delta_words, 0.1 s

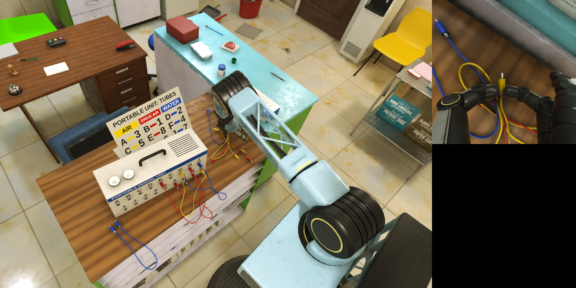R 211 1272 1041, 26 90 34, 92 -13 -37, 6, tips 0 -21 158, 30 100 174, 0 9 160, -30 100 174. Base. Camera 1303, 8 80 59, 100 -9 0

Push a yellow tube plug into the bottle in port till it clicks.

R left 4 up 26 near 10 tipaway 0 close 6t500508496i500496502m500488493r500497501 B500500500
